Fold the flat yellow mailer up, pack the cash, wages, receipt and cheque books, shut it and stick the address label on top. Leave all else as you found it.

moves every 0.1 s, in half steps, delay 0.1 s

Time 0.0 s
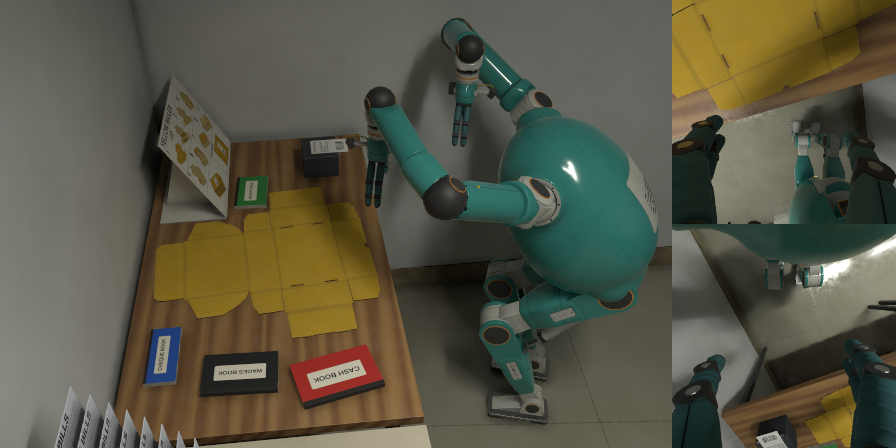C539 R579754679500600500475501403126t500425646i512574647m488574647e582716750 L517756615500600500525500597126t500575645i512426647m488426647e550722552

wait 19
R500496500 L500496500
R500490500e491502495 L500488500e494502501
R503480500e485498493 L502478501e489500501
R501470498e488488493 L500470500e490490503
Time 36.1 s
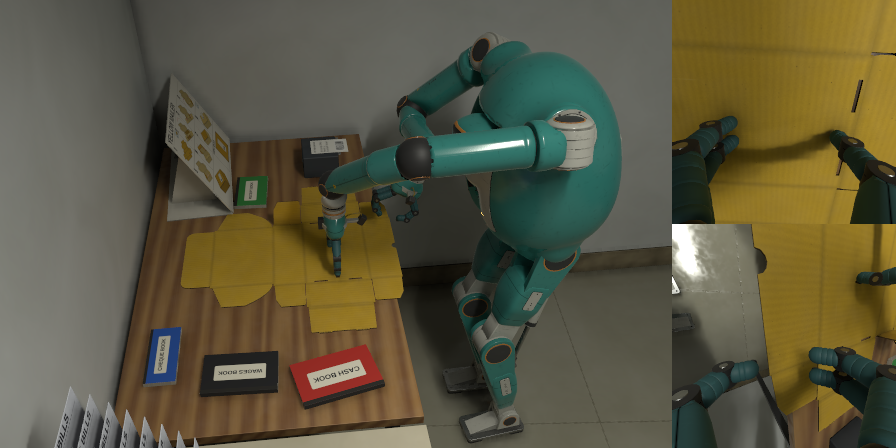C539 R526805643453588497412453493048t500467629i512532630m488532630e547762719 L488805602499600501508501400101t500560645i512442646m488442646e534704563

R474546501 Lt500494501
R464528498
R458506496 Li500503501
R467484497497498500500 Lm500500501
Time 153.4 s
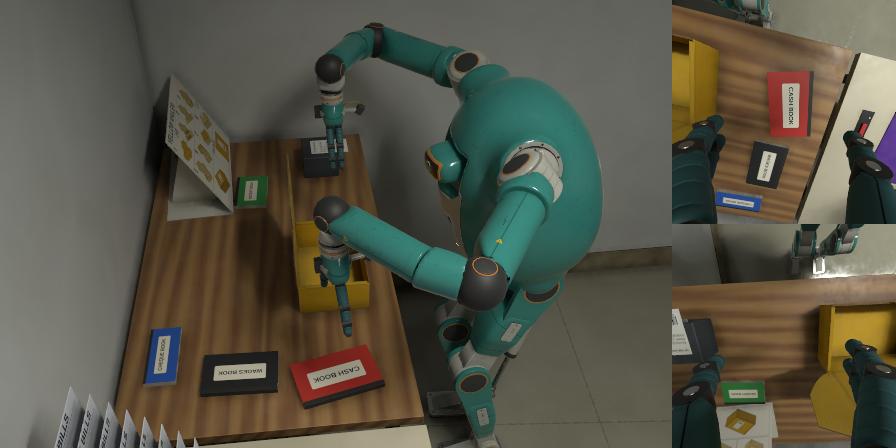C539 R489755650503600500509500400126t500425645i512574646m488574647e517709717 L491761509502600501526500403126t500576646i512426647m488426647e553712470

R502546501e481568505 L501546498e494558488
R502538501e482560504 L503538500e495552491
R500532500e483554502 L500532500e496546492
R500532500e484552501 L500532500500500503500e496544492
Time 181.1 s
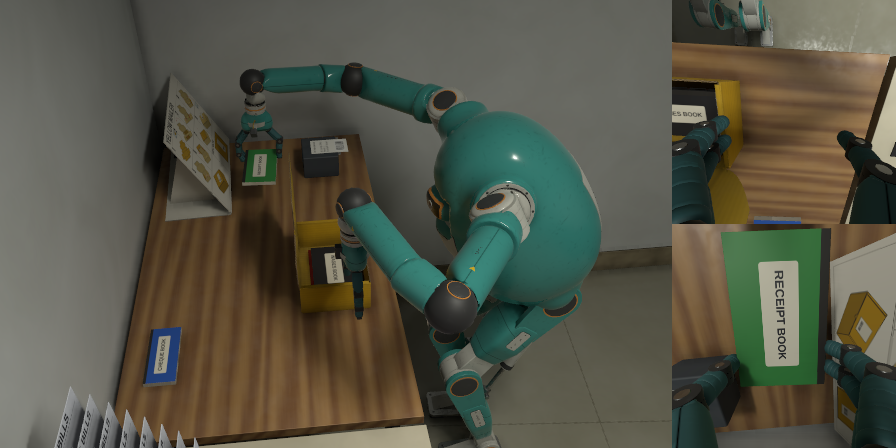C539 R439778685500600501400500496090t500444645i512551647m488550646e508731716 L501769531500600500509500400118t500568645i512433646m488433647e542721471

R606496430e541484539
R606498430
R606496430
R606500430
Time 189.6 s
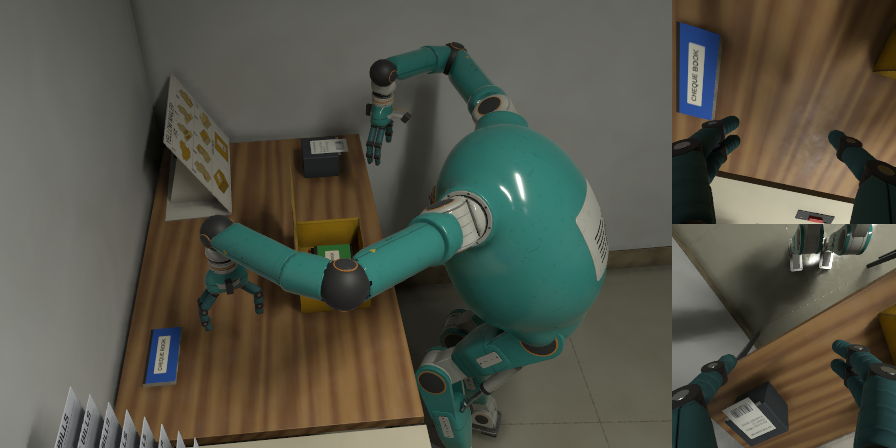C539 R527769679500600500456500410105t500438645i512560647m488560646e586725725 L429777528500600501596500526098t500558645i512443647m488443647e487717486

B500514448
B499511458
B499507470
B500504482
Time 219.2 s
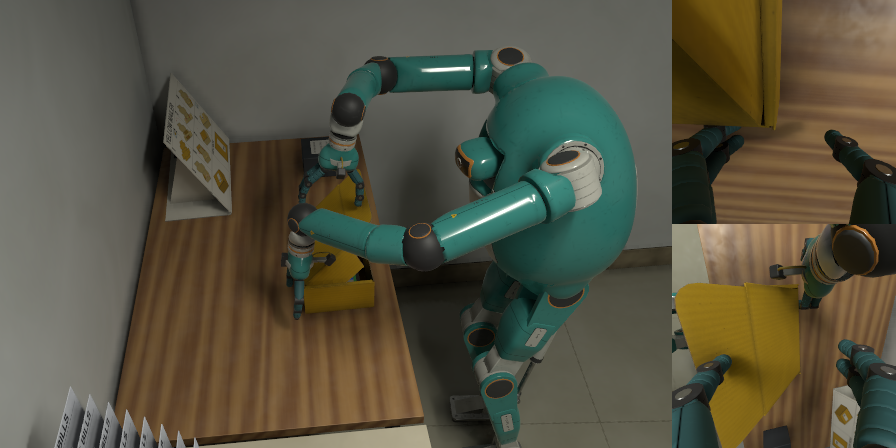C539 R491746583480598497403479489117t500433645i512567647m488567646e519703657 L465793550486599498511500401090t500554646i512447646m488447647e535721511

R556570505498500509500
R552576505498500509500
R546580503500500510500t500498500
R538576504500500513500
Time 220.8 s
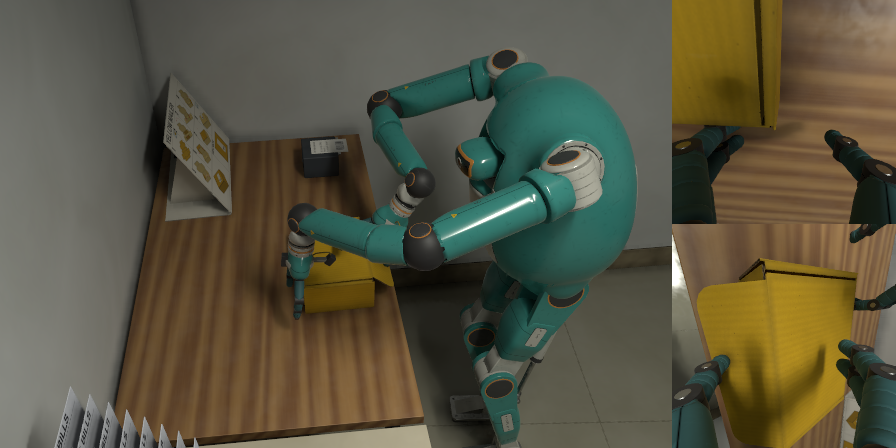C539 R510788584443582493418443491119t500431645i512567647m488567646e524729659 L465793550486599498511500401090t500554646i512447647m488447647e535721511

R509532505t500500501 Li500501500
R496522502501502506500t500501501 Li500501499
R493508500t500503501
R488494499t500504501i500497501m500497501
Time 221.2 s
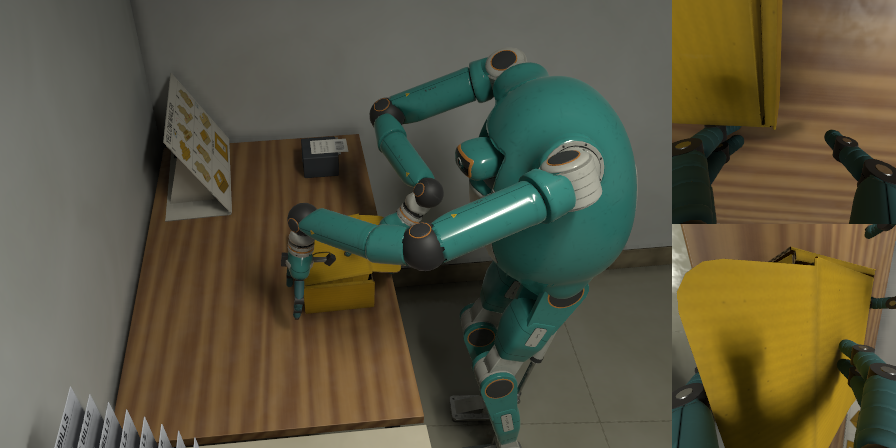C539 R511793585441580493420440491120t500430645i512567646m488568646e525732659 L465793550486599498511500401090t500554646i512447647m488447647e535721511

R480482497t500507502i500494502m500494502e492480501
R472472496m500494502e490472503
R471466498e491474505
R471462498500500497500t500504501e491472505 Li500499500
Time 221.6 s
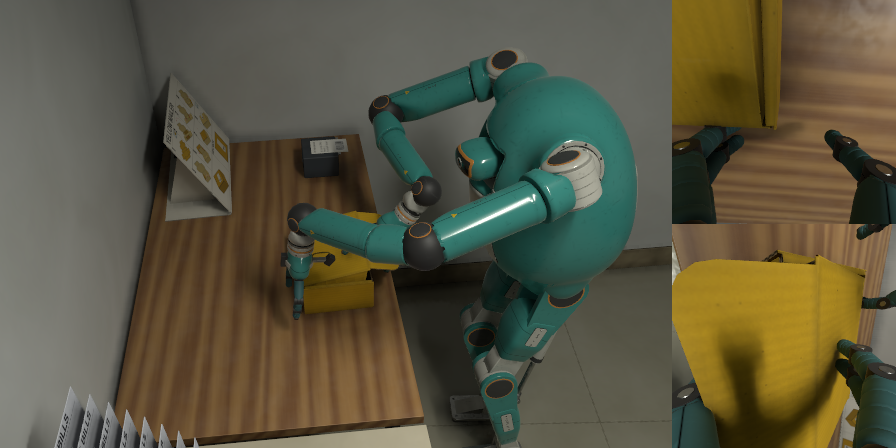C539 R509790585440580493421440491114t500434646i512565647m488565647e524729659 L465793550486599498512500401089t500554646i512448646m488447647e535721511

R471460498501500496500i500498500 Li500498500
R471458498502502491500
R471462498501502486500i500499500 Li500498500
R464474498501500483500m500499500 Li500498500
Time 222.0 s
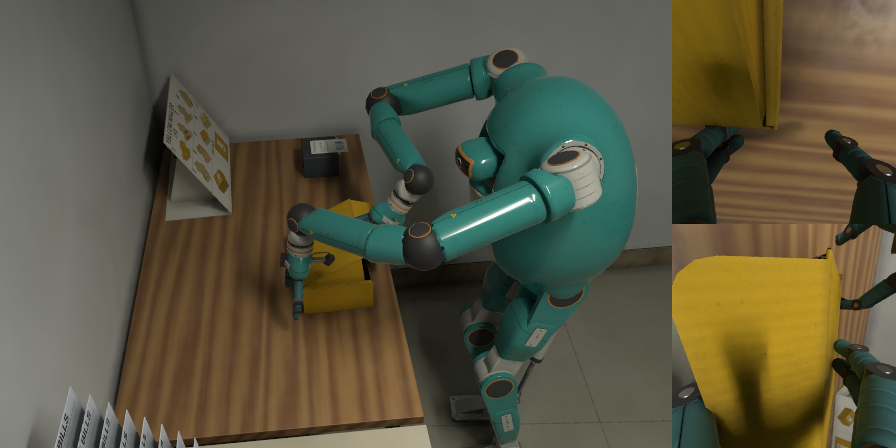C539 R505781584443582494419442491109t500436647i512562648m488562648e522724660 L465793550486599498512500401089t500554646i512448646m488447647e534721511

R458488498502500481500 Li500497500
R460498497503500480500
R460504497503500477500
R468508498503500477500i500497501m500495501 L504502505
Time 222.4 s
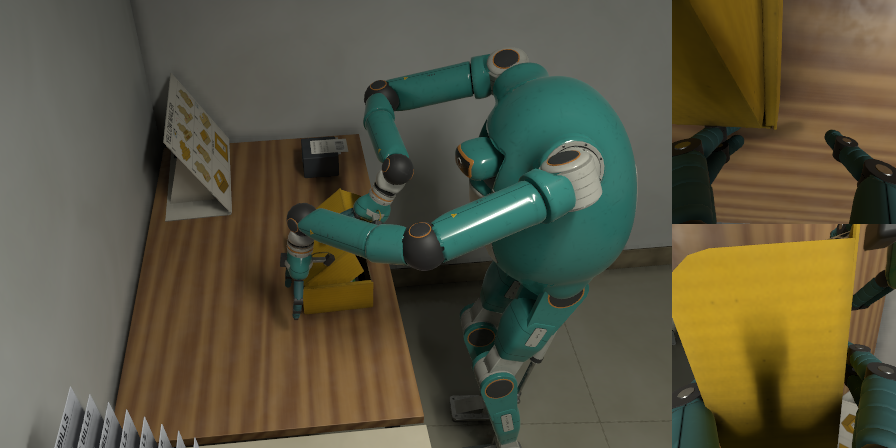C539 R498778583454588495412453490111t500436647i512564647m488564647e521720661 L465793549486599498512500401090t500554646i512447647m488447647e534721511

R480512500502500474500i500495501
R487514500504500472500
R492516501504500472500e499498489
R496514502502500474500
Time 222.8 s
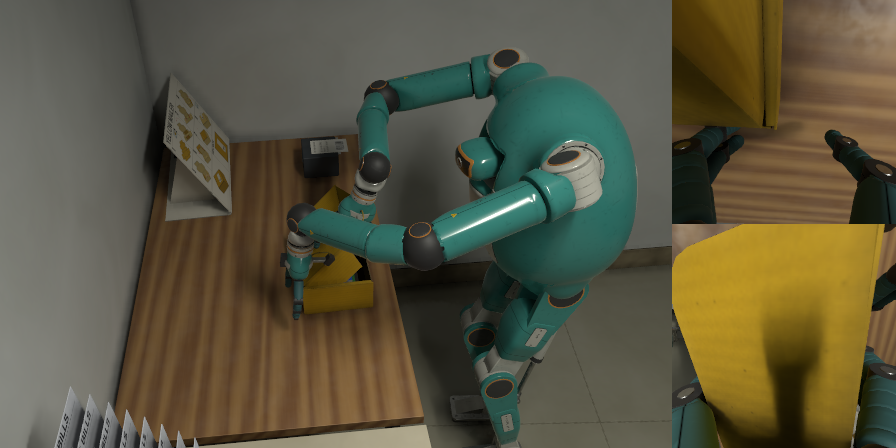C539 R494779583470595497405470490114t500436646i512567646m488567646e521719658 L465793550486599498512500401090t500554646i512447647m488447647e534721511

R500514503501500476500
R506516502503500477500
R510518503503500477500
R513518503503500477500
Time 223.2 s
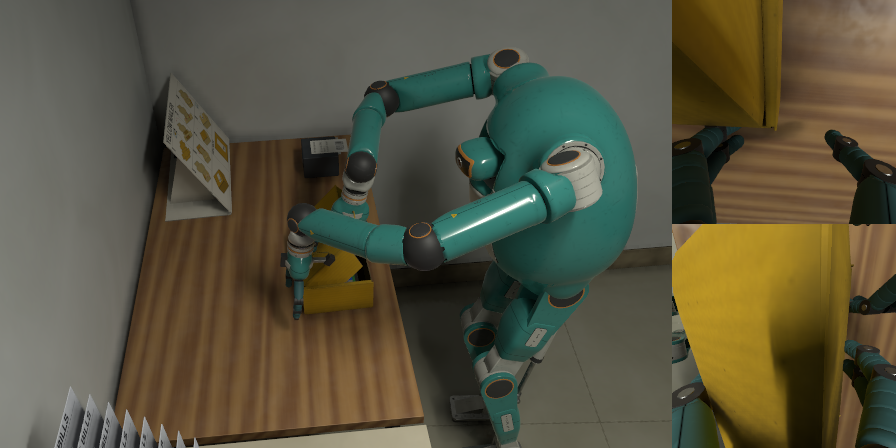C539 R494780583480598497403480490119t500435646i512571645m488572644e521719657 L465793550486599498512500401090t500554646i512447647m488447647e534721511

R515520504503500477500
R516524505504500475500i500488504m500487504
R518526503504498472500
R515524504504498472500t500504501
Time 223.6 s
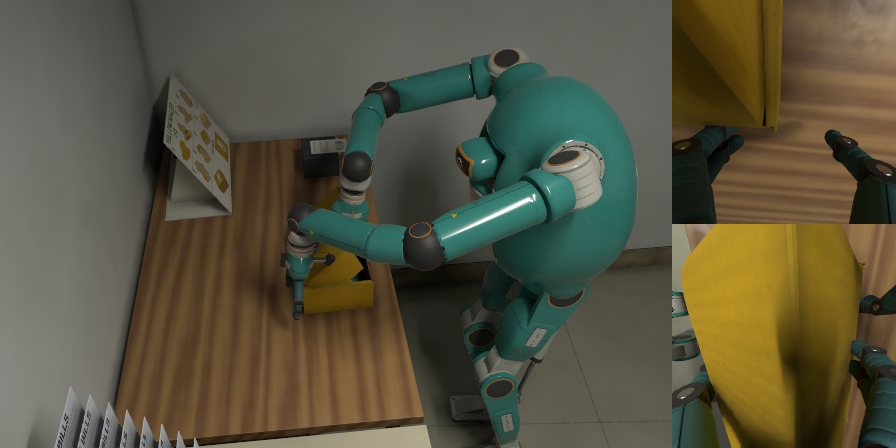C539 R496782583489599498401488490124t500434646i512575643m488575643e521720656 L465793550486599498512500401090t500554646i512447647m488447647e534721511

R512518504504500475500t500507501i500489504m500488504
R512502501502500481500t500504501i500492503m500491503 Li500498500
R512492501501500488500
R516486502
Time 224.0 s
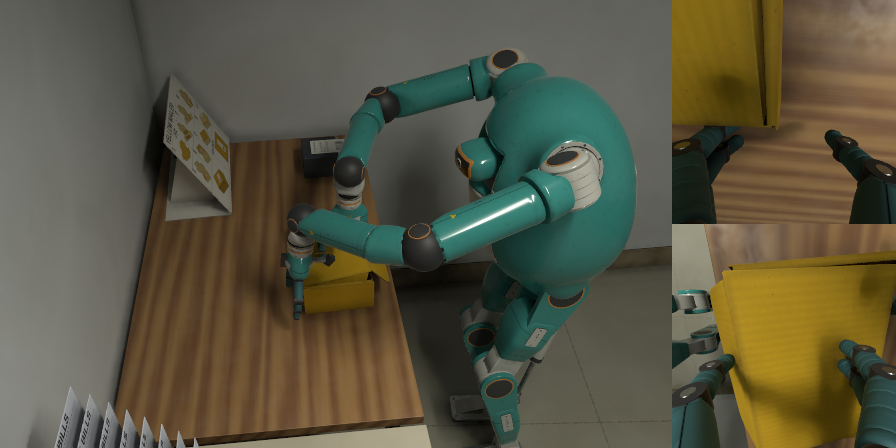C539 R498784584500600500401500489114t500437647i512567646m488568646e521722655 L465793550486599498511500401090t500554646i512446647m488447647e534721511

R522482501t500502500i500495501
R542486504t500503501i500496501m500496501
R565492507500500497500t500504500i500496500m500496500
R548500507t500495498i500504499m500503499
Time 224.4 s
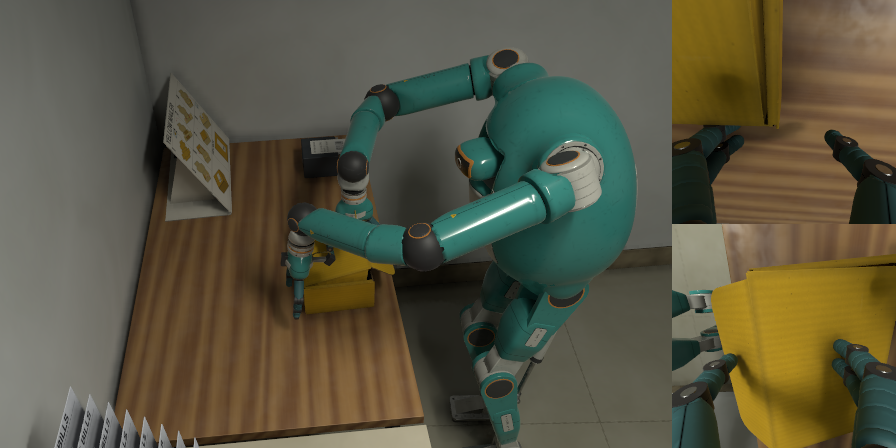C539 R504780584502600500401502489106t500439647i512562648m488562648e521721656 L465793550486599498511500401090t500554646i512446647m488447647e534721511

R518504503i500504498m500504499 Li500500499
R504504501i500505498
Rm500503499
Ri500502499
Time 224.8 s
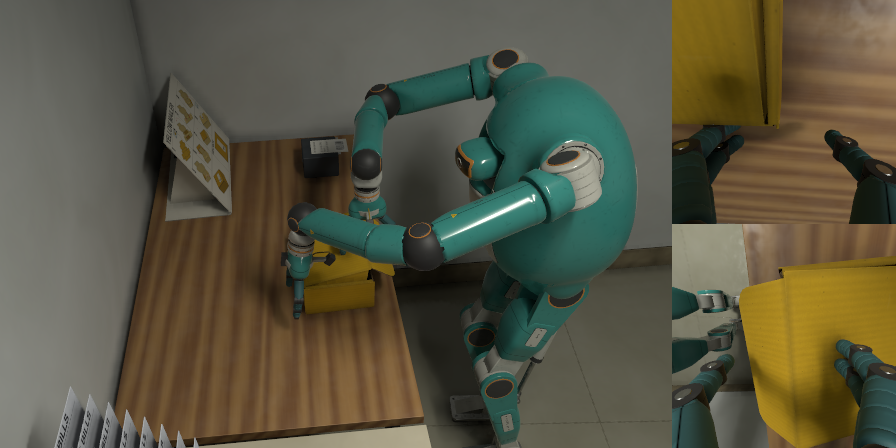C539 R510780585502600500401502489114t500435646i512565646m488565647e522722658 L465793550486599498511500401090t500554646i512446646m488447647e534721511

R502500501500500500500i500500501 L500500500i500501500
R516504502501500498500i500499501
R532510504
R532518504501500496500m500498500
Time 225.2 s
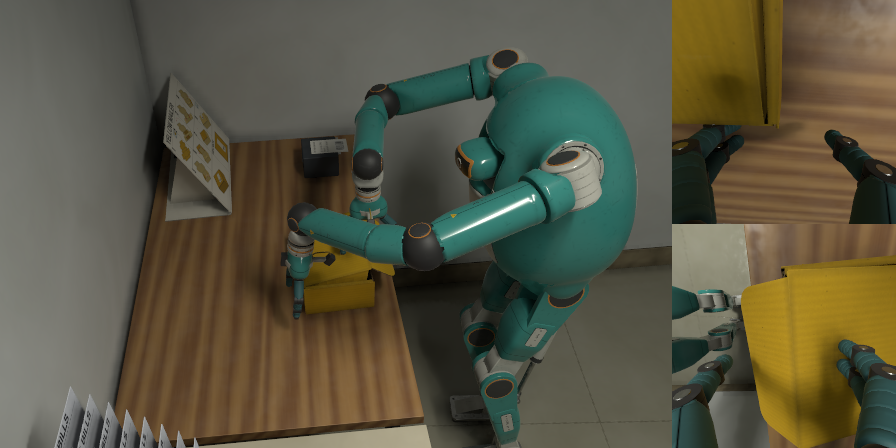C539 R511780585502600500401502489116t500434645i512567646m488568646e522722659 L465793550486599498511500401090t500554646i512447646m488447647e534721511

R518524503i500497501m500497501
R507524500
R503522500500500497500i500496500m500497501 Li500500501
R501514498i500495500m500497501
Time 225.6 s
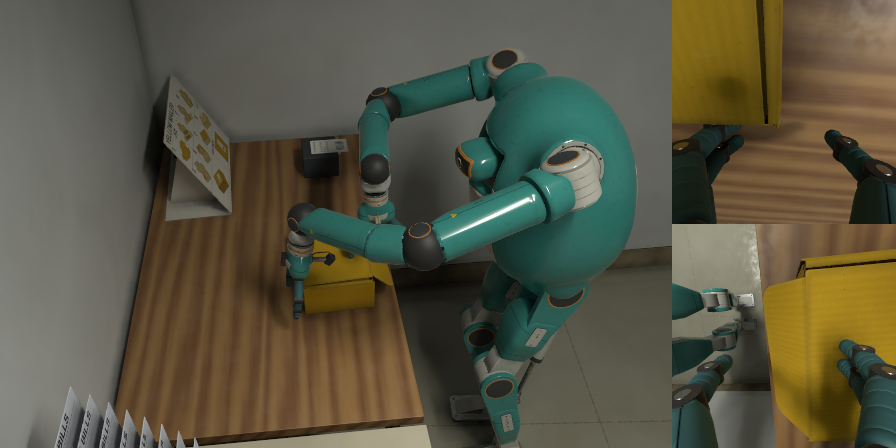C539 R516784586503600500401503489116t500434645i512567646m488567646e523725660 L465793550486599498511500401090t500554646i512447646m488447647e534721511

Ri500495501m500496501
Rm500496502
Rm500495502
Rt500498500i500497502m500497502
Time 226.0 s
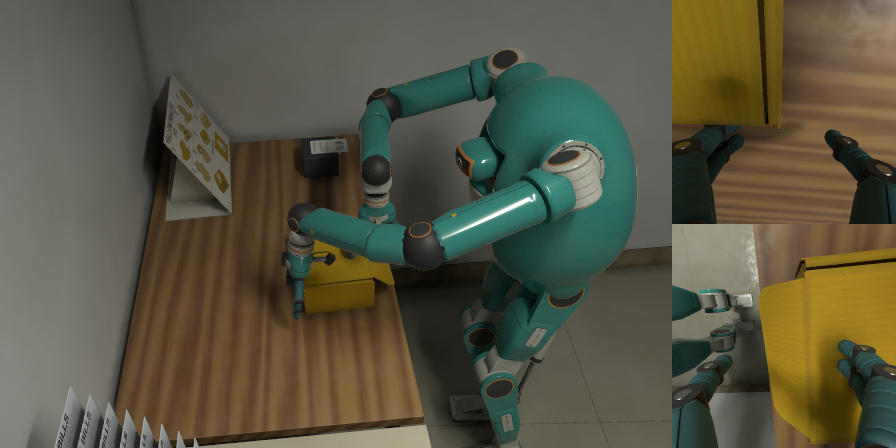C539 R516785586502600500401502490116t500434645i512566646m488567646e523725660 L465793550486599498511500401090t500554646i512447647m488447647e534721511

R500496500i500498502m500497502
R500480500
R497460500499498512500m500497502 Li500501500
R497448500496496535500i500501500m500501500
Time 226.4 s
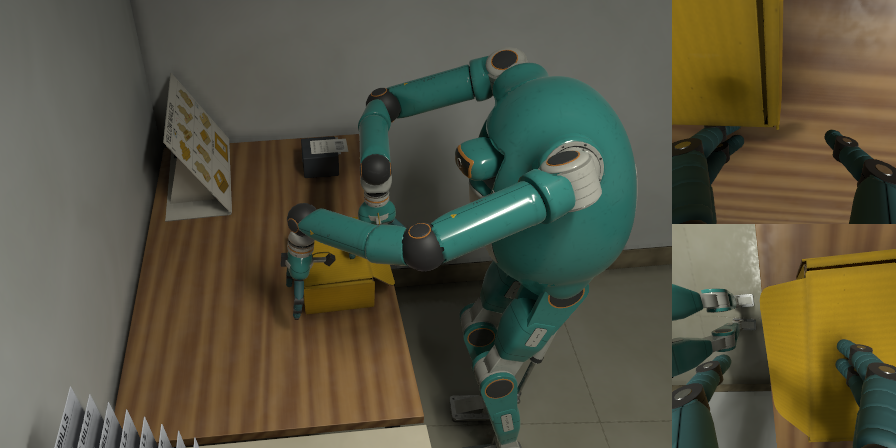C539 R516783586504600500401504490116t500432645i512565647m488565647e522725660 L465793550486599499511500401090t500554646i512446647m488447647e534721511

R498460503494496551500i500502499m500502499
R498478503492496560500
R496508502493498555500
R494536501495498546500
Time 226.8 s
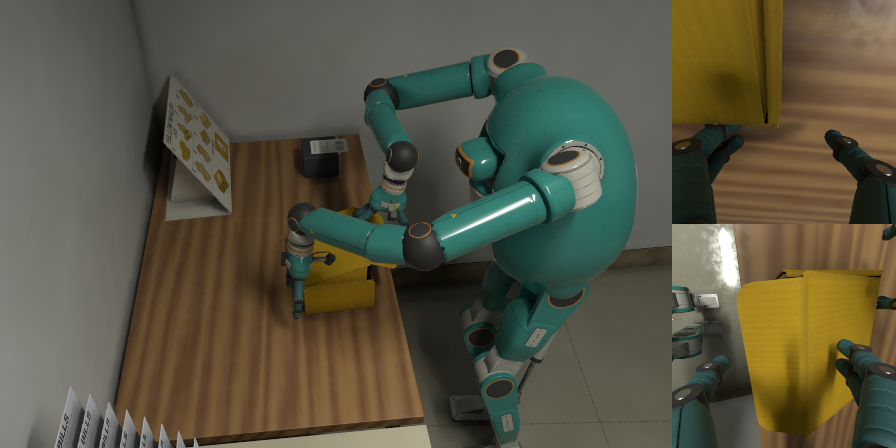C539 R514775586464593495408464487117t500432645i512566647m488566647e521720662 L465793550486599498511500401090t500554646i512447647m488447647e534721511

R496548499496498532500i500501500e506526492
R497544498495500519500e505524494
R494540498499500512500e506522495
R490538500500500507500e507522498
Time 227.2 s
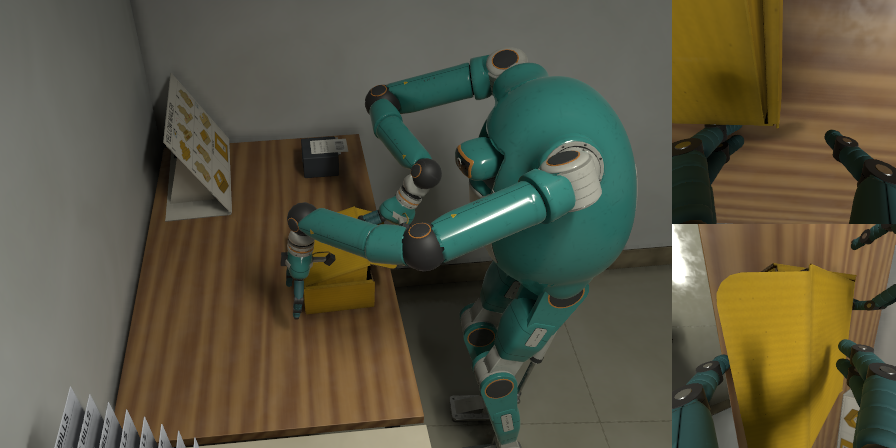C539 R513783586446584492417445488118t500432645i512567647m488567647e522724661 L465793550486599498511500401090t500554646i512447647m488447647e534721511

R490532500498500506500e506516499
R496530499499500504500
R498526499
R500524500500500500500i500499500
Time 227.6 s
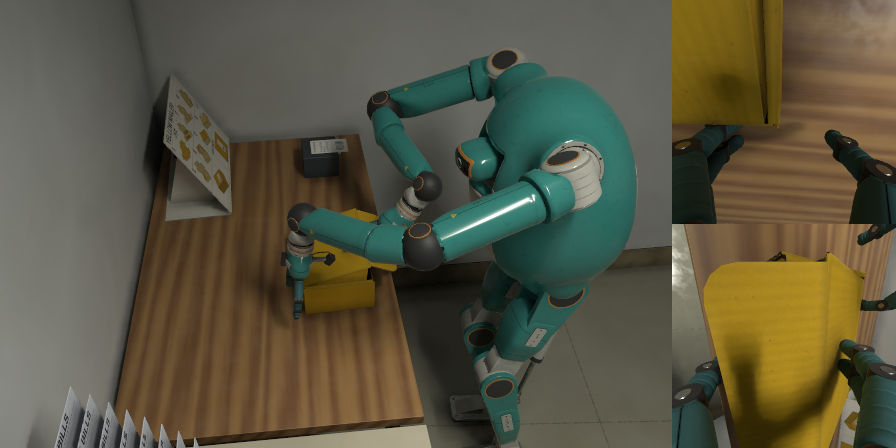C539 R511790586441580492420441488119t500432645i512568646m488568646e524729660 L465793550486599498511500401090t500554646i512447647m488447647e534721511

R502518501
Ri500498500
hold
Rm500498501 Li500500499
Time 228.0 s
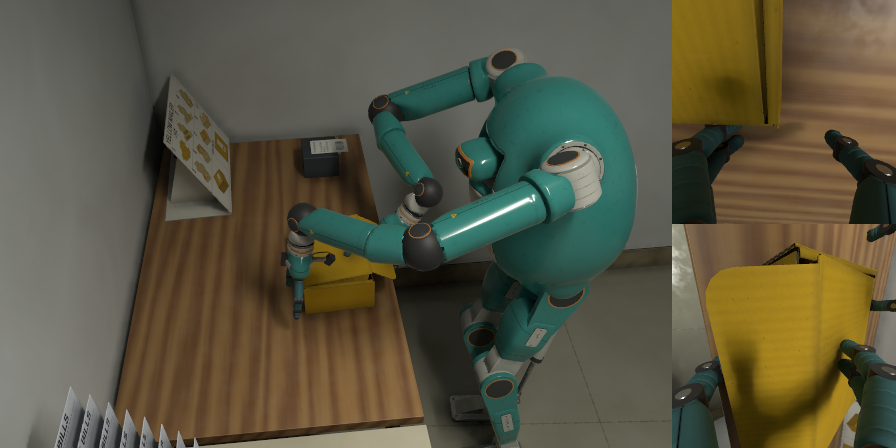C539 R511793586441580492421440488119t500432645i512568646m488568646e524730660 L465793550486599498511500401090t500554646i512447647m488447647e534721511

R497502500500500500500i500497501
R491496498t500501500m500497501
R484488498t500502501m500498501 Li500499500
R480480497500500500500t500504501i500496501m500496501
R480476497t500507502i500494501m500495501
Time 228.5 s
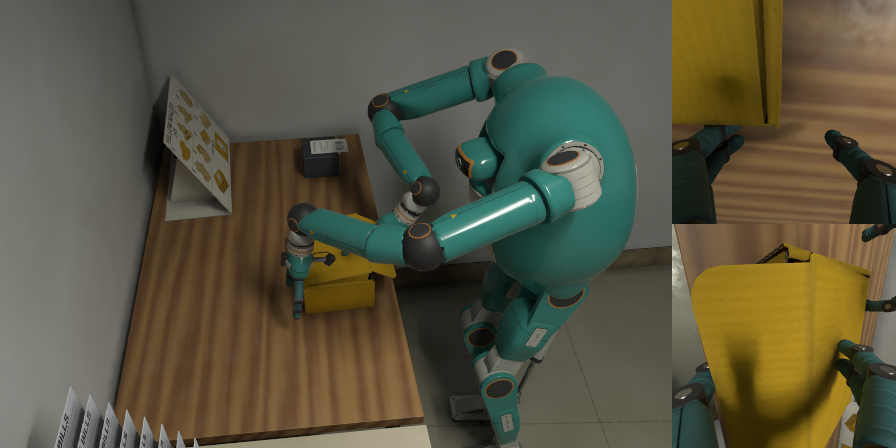C539 R508791585441580492421440488116t500433646i512566647m488566647e524728660 L465793550486599498511500401090t500554646i512447646m488447647e534721511

R481472498 Li500499500
R481466498t500507501i500494501m500495501
R481464498500500497500t500507501i500494501m500494501
R480464497500500493500t500507501i500494501m500495501e493468502
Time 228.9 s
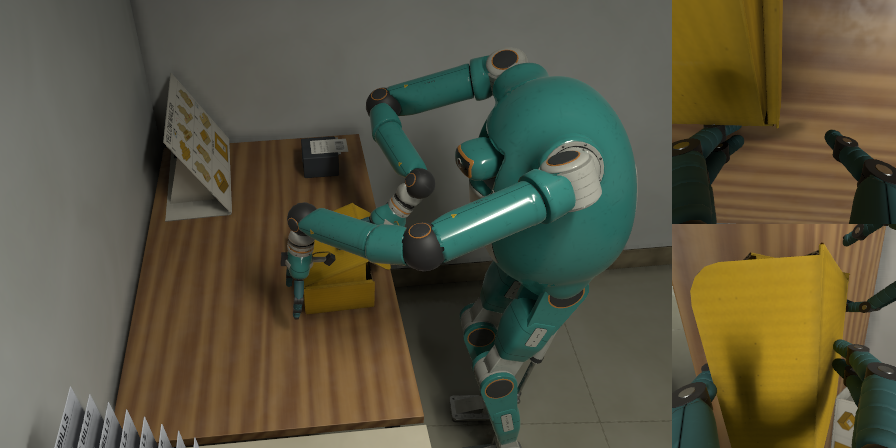C539 R505785585441580492421440488105t500439647i512561647m488562648e523725661 L465793550486599498511500401090t500554646i512447646m488447647e534721511

R480466497502500491500t500507501i500494501m500494501
R481470495501500488500t500508500i500494500m500494500
R487482497500500490500t500508500i500494500m500494500
R493492500501500496500t500508500i500492500m500493500 Li500499501
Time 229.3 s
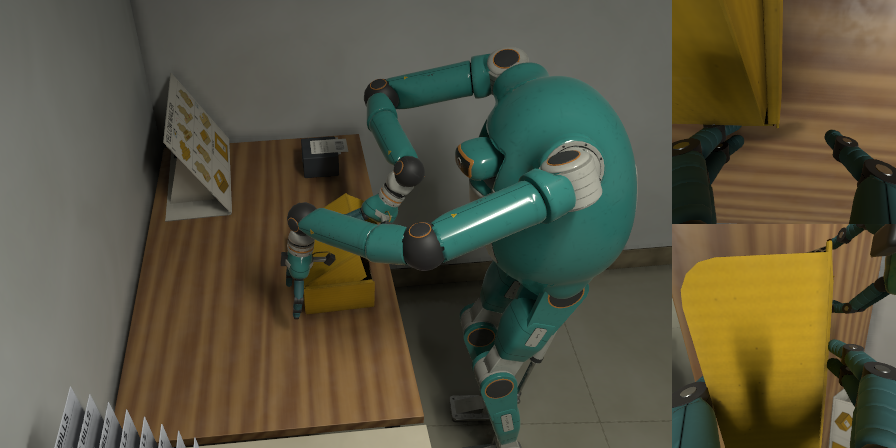C539 R501778584447584492416446488091t500447647i512555648m488555648e521719662 L465793550486599498511500401090t500554646i512447646m488447647e535721511

Rt500509500i500491500m500491500
Rt500509500i500490500m500490500
Rt500510500i500488500m500489500 Li500501500
Rt500504500i500491500m500492500
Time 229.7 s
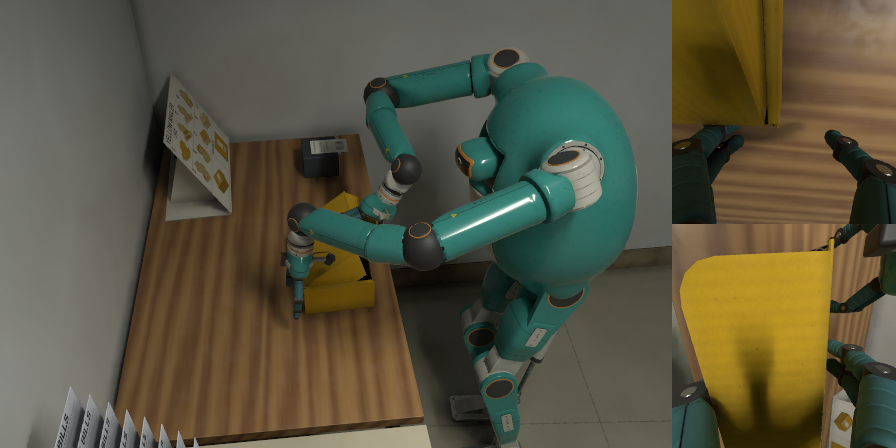C539 R501777584447584492417446488084t500453646i512553648m488554648e521719662 L465793550486599499511500401091t500554646i512446647m488447647e535721511

Rt500501500i500494500m500494500
R486504499502500491500t500499500i500497500m500498500 Li500501500
R466504494502500481500i500499500m500499500
R459504494504500475500i500499500m500499500
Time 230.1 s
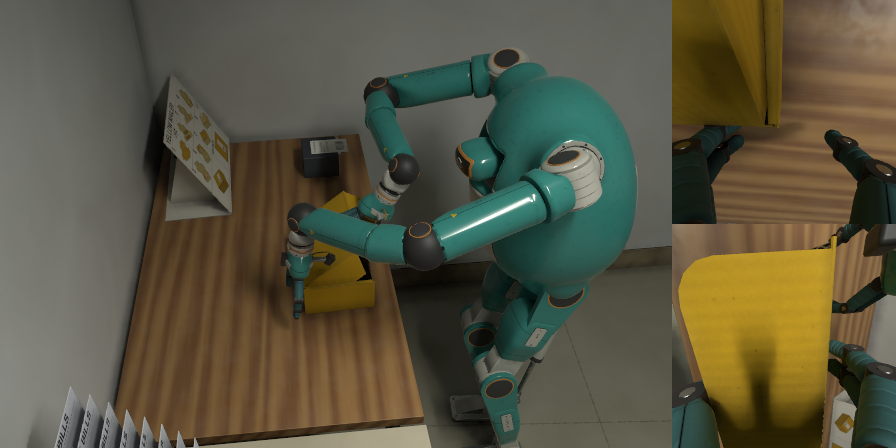C539 R499777584449586493415449488087t500451646i512555647m488555647e521718662 L465793550486599498511500401090t500554646i512446647m488447647e534721511

R465506496505500474500i500498501m500498501
R477510497504500472500
R486512499502500474500m500495501
R493512500502500481500i500493501m500493501
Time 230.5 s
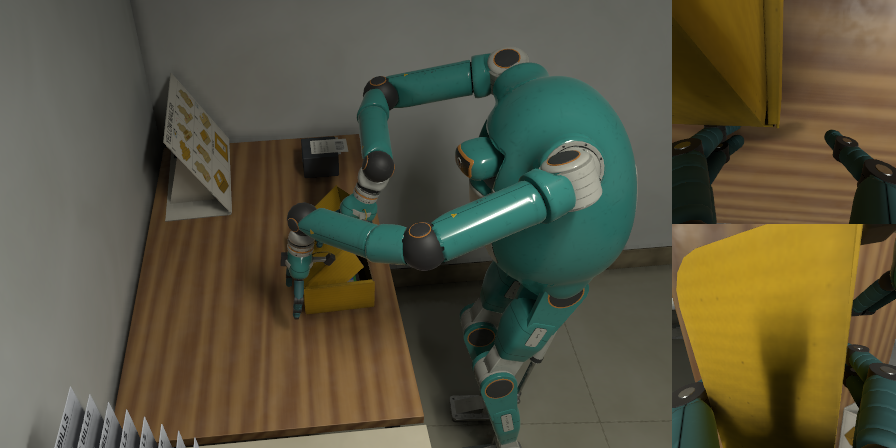C539 R494778583466594495407466486094t500450646i512561646m488561647e521717660 L465793550486599498511500401090t500554646i512447647m488447647e534721512

R497510500501500488500t500499500i500495501m500496501 Li500501500
R500508500t500507500i500489502m500490502
R500508500t500516499i500482502m500483502
Rt500519499i500480502m500481502
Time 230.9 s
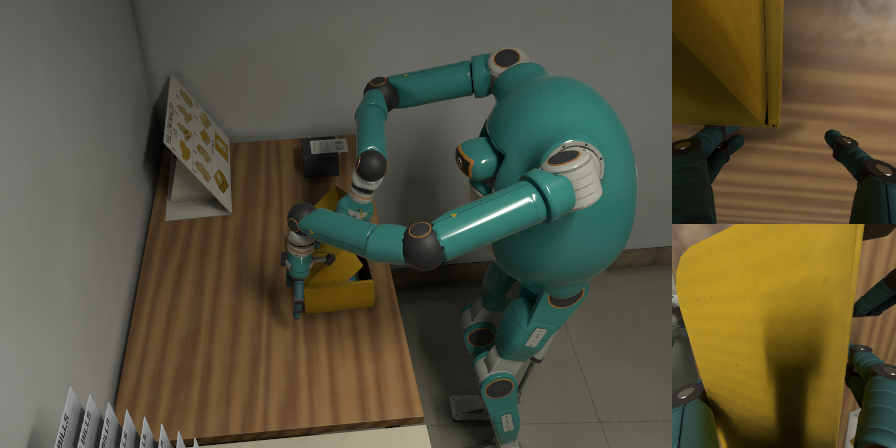C539 R493779583469595495406468486094t500451646i512562646m488562646e521717660 L465793550486599498511500401090t500554646i512447647m488447647e534721512

R504504501502500501500t500504500i500492501m500492501
R512498501500500510500t500490501i500501500m500501500 Li500501500
R519496502499500512500t500486501i500503500m500503500e498492506
R522492504498500509500m500504500
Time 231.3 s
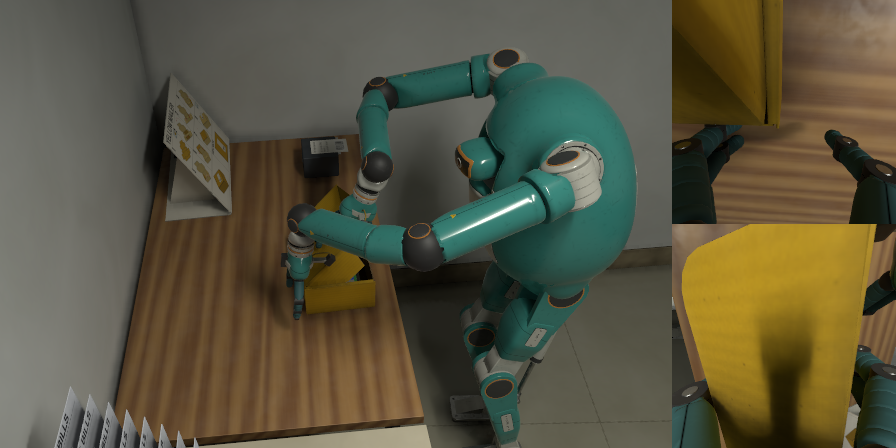C539 R495778583461592494409461487093t500452646i512562646m488562646e521717661 L465793550486599498511500401090t500554646i512447647m488447647e534721511

R524492505i500502500m500502500 Li500499500
R528494506m500499500
R530496503501500496500m500499500
R530494503502500491500m500498500
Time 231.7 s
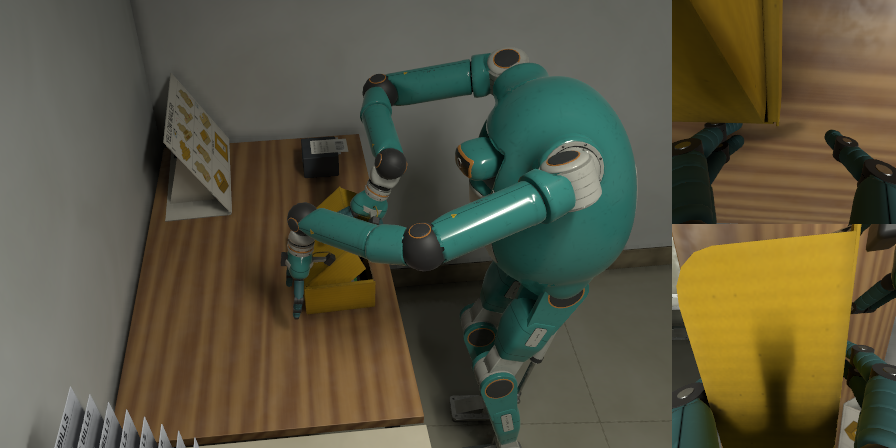C539 R500776584460591494410459487100t500448646i512565646m488565646e521716662 L465793550486599498511500401090t500554646i512447647m488447647e534721511

R530492503503500490500
R528492504503500487500
R526488505502500484500m500497501
R525480504503500482500m500497501
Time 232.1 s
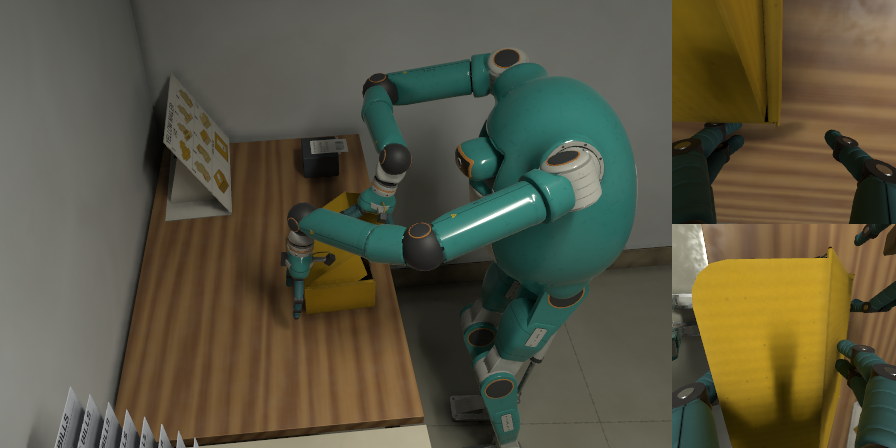C539 R507774585469595495406469486100t500448646i512565646m488565646e520716662 L465793550486599498511500401090t500554646i512447647m488447647e534721511

R516478502503500482500m500496501
R510482500502500481500
R504486501501500478500
R500490500503500477500i500499500
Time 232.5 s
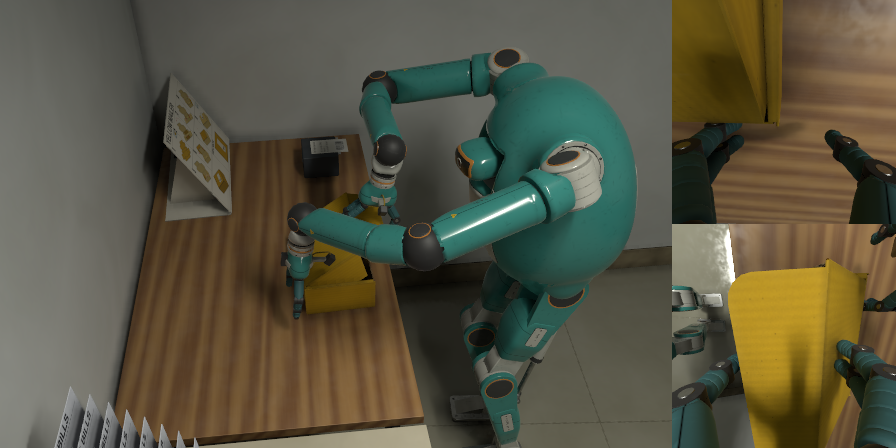C539 R510770585483598497403483486100t500448646i512564646m488564646e520714662 L465793550486599498511500401090t500554646i512447647m488447647e534721511

R498494499504500485500
R500498500502500494500i500498500
hold
hold
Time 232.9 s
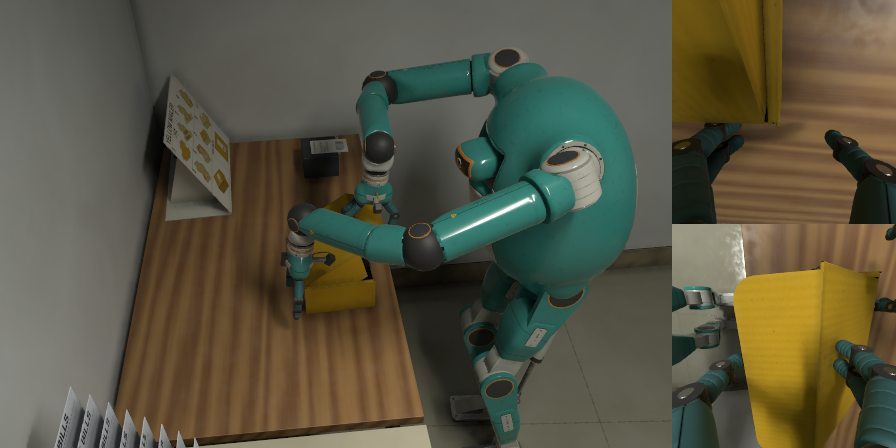C539 R510769585490599499402490486099t500448646i512563646m488563646e520713661 L465793550486599498511500401090t500554646i512447647m488447647e534721511

hold
hold
Ri500498501
R500502500
hold
Ri500498500
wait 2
R497502500501500496500
R494502501500498493500
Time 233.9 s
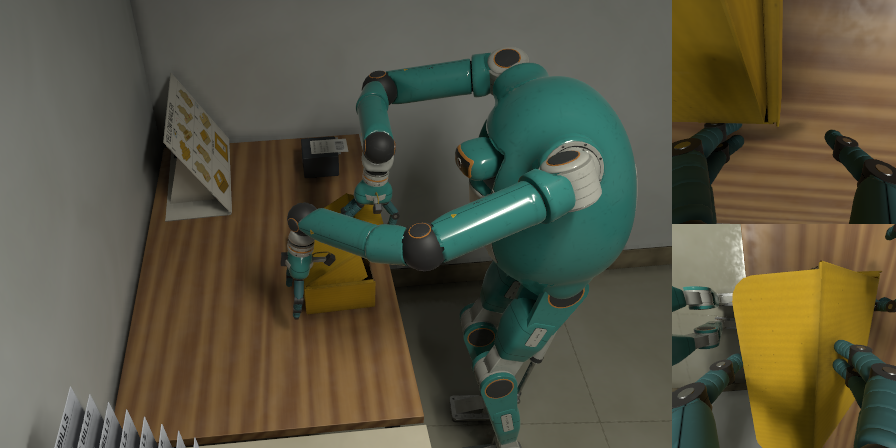C539 R510769585490599499402490486098t500447646i512562646m488563646e520714661 L465793550486599498511500401090t500554646i512447647m488447647e534721511

R494504501500498497500
R494508501500500507500m500499500
R494514501498500516500t500502500
R492518501497500520500t500503500
